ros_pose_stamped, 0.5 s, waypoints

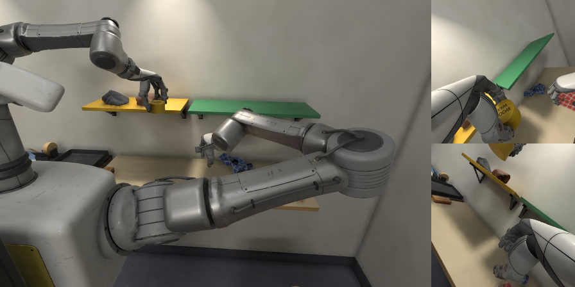R 499 -293 210, 29 11 -95, 88 35 31, 38, tips 14 24 134, 25 78 136, 6 78 135, -11 79 131. L 518 -112 415, 20 -10 -97, -87 44 -23, 52, tips 13 -14 134, 25 -82 136, 7 -83 135, -11 -76 132. Base. Camera -243 -360 622, 91 4 -42, 5 -100 2
right_pose: {position: {x: 0.4993, y: -0.2933, z: 0.2096}, orientation: {x: 0.556, y: 0.816, z: 0.127, w: 0.091}}
right_gripper: {position: 0.0379}
right_thumb: {thumb_x: 0.0141, thumb_y: 0.0236, thumb_z: 0.1342}
right_index: {index_x: 0.0250, index_y: 0.0776, index_z: 0.1357}
right_middle: {middle_x: 0.0061, middle_y: 0.0777, middle_z: 0.1350}
right_ring: {ring_x: -0.0113, ring_y: 0.0785, ring_z: 0.1313}
left_pose: {position: {x: 0.5182, y: -0.1116, z: 0.4154}, orientation: {x: -0.520, y: 0.846, z: -0.099, w: 0.060}}
left_gripper: {position: 0.0521}
left_thumb: {thumb_x: 0.0126, thumb_y: -0.0144, thumb_z: 0.1340}
left_index: {index_x: 0.0254, index_y: -0.0823, index_z: 0.1356}
left_middle: {middle_x: 0.0074, middle_y: -0.0830, middle_z: 0.1351}
left_ring: {ring_x: -0.0113, ring_y: -0.0763, ring_z: 0.1316}
base: {forward: 0.0000, left: 0.0000, turn_left: 0.000}

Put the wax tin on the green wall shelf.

right_pose: {position: {x: 0.5053, y: -0.2930, z: 0.2076}, orientation: {x: 0.562, y: 0.813, z: 0.124, w: 0.087}}
right_gripper: {position: 0.0370}
right_thumb: {thumb_x: 0.0145, thumb_y: 0.0243, thumb_z: 0.1345}
right_index: {index_x: 0.0250, index_y: 0.0778, index_z: 0.1350}
right_middle: {middle_x: 0.0061, middle_y: 0.0772, middle_z: 0.1349}
right_ring: {ring_x: -0.0112, ring_y: 0.0786, ring_z: 0.1313}
left_pose: {position: {x: 0.5262, y: -0.1112, z: 0.4134}, orientation: {x: -0.524, y: 0.844, z: -0.099, w: 0.060}}
left_gripper: {position: 0.0373}
left_thumb: {thumb_x: 0.0112, thumb_y: -0.0295, thumb_z: 0.1320}
left_index: {index_x: 0.0242, index_y: -0.0731, index_z: 0.1337}
left_middle: {middle_x: 0.0065, middle_y: -0.0768, middle_z: 0.1344}
base: {forward: 0.0760, left: 0.0019, turn_left: 0.000}
